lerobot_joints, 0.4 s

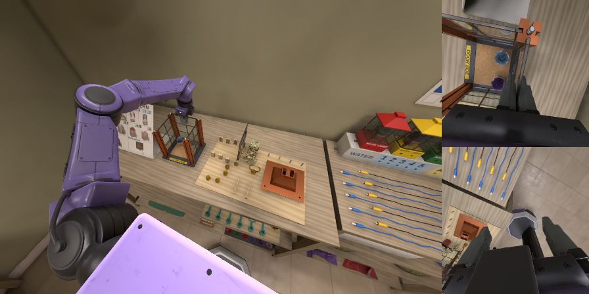R joints 167 17 -22 85 16 -91 48, 462 -479 400, 0 0 -100, -71 -71 0, 94. L joints 117 47 39 67 81 88 82, 584 481 171, -2 22 -98, 99 13 0, 7. Torso joints 842. Base. Head 26 50. Camera 120 34 693, 58 28 -77, 44 -90 0
{"right_j1.pos": 167.0, "right_j2.pos": 16.9, "right_j3.pos": -22.4, "right_j4.pos": 84.9, "right_j5.pos": 16.5, "right_j6.pos": -91.1, "right_j7.pos": 48.5, "right_grip.pos": 100, "left_j1.pos": 116.8, "left_j2.pos": 47.5, "left_j3.pos": 39.1, "left_j4.pos": 67.3, "left_j5.pos": 81.1, "left_j6.pos": 88.2, "left_j7.pos": 82.3, "left_grip.pos": 8, "t1.pos": 841.9, "forward.pos": 0.0, "left.pos": 0.0, "turn_left.pos": 0.0, "pan.pos": 26.1, "tilt.pos": 50.0}

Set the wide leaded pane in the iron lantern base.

{"right_j1.pos": 167.0, "right_j2.pos": 16.9, "right_j3.pos": -22.4, "right_j4.pos": 84.9, "right_j5.pos": 16.5, "right_j6.pos": -91.1, "right_j7.pos": 48.5, "right_grip.pos": 100, "left_j1.pos": 115.2, "left_j2.pos": 47.5, "left_j3.pos": 39.5, "left_j4.pos": 67.0, "left_j5.pos": 81.3, "left_j6.pos": 86.7, "left_j7.pos": 83.2, "left_grip.pos": 0, "t1.pos": 841.9, "forward.pos": 0.0, "left.pos": 0.0, "turn_left.pos": 0.0, "pan.pos": 26.1, "tilt.pos": 50.0}
